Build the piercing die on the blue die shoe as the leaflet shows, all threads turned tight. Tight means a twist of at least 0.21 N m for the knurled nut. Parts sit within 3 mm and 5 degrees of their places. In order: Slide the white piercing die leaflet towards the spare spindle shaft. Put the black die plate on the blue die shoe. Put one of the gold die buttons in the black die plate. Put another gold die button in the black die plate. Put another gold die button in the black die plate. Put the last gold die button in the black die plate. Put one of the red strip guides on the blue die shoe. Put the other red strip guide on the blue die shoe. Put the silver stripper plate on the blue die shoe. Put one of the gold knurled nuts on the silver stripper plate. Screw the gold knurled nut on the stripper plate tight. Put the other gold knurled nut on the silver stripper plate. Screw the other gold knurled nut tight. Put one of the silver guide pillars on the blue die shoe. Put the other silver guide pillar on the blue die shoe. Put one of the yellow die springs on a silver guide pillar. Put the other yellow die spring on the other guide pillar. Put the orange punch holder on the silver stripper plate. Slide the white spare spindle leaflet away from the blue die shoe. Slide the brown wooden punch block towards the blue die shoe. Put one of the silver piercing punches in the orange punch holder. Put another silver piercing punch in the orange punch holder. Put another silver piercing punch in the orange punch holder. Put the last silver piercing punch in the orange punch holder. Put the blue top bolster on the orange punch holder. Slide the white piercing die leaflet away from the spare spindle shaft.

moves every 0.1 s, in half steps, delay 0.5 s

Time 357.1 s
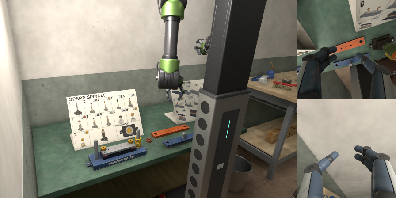C521 R601552681479496598501400496040t500471645i512528646m488528646e629569547 L550626572500600493600501506046t500532645i512469647m488469647e527568490

L618440459516502450500
L611432456512500450500
L608428452507500454500
L608436449499500457500
L609456444493502467500
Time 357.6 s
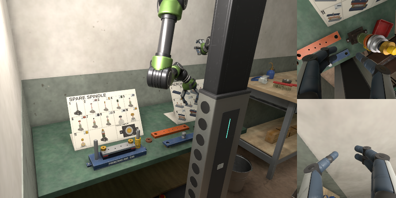C521 R601552681479495598501400496040t500471645i512528646m488528646e629569547 L577625564525597504597475499046t500532645i512469647m488469647e516565483

L605500447488508484500
L598546453485512505500
L587584467485514526500
L574608482488512539500
L558620502492508551500
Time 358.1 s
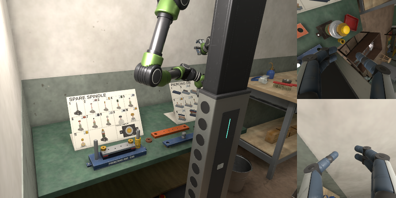C521 R601552681479495598501400496040t500471645i512528646m488528646e629569547 L600612554553584508584447497046t500532645i512469647m488469647e502562484

L545624517496502560500
L532624534501496563500
L522618544507490562500
L512600538508490547500
L505578525507492531500
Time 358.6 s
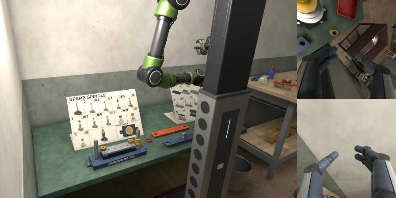C521 R601552681479496598501400496040t500471645i512528646m488528646e629569547 L618625546544590496590456495046t500532645i512469647m488469647e505568501

L501548512
hold
hold
L498502498
hold
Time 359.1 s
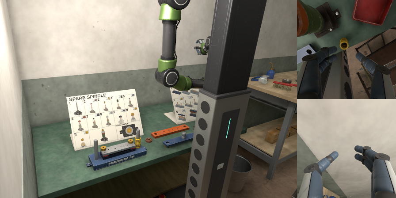C521 R602552681479496598501400496040t500471645i512528646m488528646e629569547 L623650553505600499600495499046t500532645i512469647m488469647e527572516

hold
L497516495
L494534491500500502500
L494546491
L497548495
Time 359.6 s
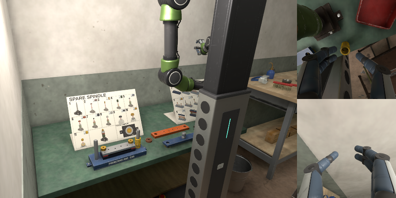C521 R601552681479496598501400496040t500471645i512528646m488528646e629569547 L623654555501600500600499500046t500532645i512469647m488469647e531572519

L500540498
L500530500
L500518498
hold
hold
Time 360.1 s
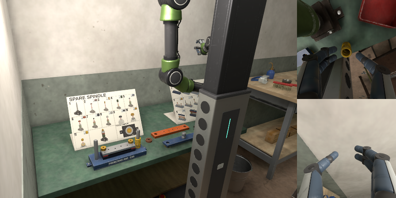C521 R602552681479496598501400496040t500471645i512528646m488528646e629569547 L622660554500600500600500500046t500532645i512469647m488469647e532572519

hold
Lt500496500i500505500m500505500
Lt500495500
Lt500495500i500506500m500505500
Lt500495500i500506500m500505500
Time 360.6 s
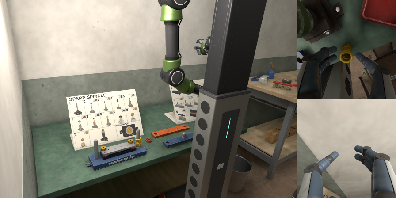C521 R602552681479496598501400496040t500471645i512528646m488528646e629569547 L622665554500600500600500500046t500532645i512469647m488469647e534572520

Lt500495500i500505500m500505500
Lt500495500i500506500m500505500
Lt500495500i500506500m500505500
Lt500495500i500506500m500505500
Lt500501500i500501500m500505500
Lt500498499i500503499m500502499
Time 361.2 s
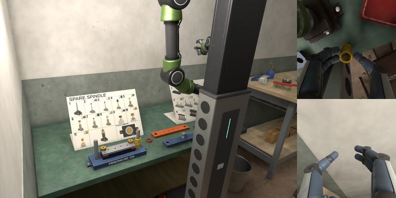C521 R602552681479496598501400496040t500471645i512528646m488528646e629569547 L622665554500600500600500500032t500525645i512476647m488476647e534572520

Lt500493498i500506498m500504499
Lt500488496i500508497m500506497
L500500500t500491497i500507498m500505498
hold
hold
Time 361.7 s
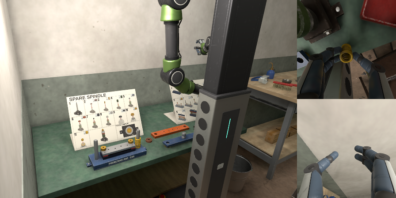C521 R602552681479496598501400496040t500471645i512528646m488528646e629569547 L622665554500600500600500500025t500523646i512480647m488481647e534572520

hold
hold
L500482498
L502462500500500498500
L518434506499502486500
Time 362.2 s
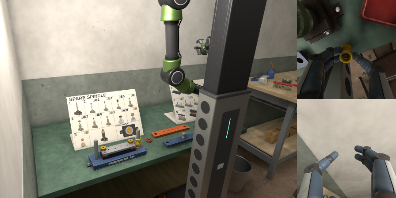C521 R602552681479496598501400496040t500471645i512528646m488528646e629569547 L622665554500600500600500500023t500521645i512481647m488481646e535572520

L534412517497504474500
L551402536498502460500t500492498i500509497m500507498
L555402558499500449500t500491497
L548408580503494446500t500490497i500510497m500508498
L535412597508488449500
L515416607509482455500
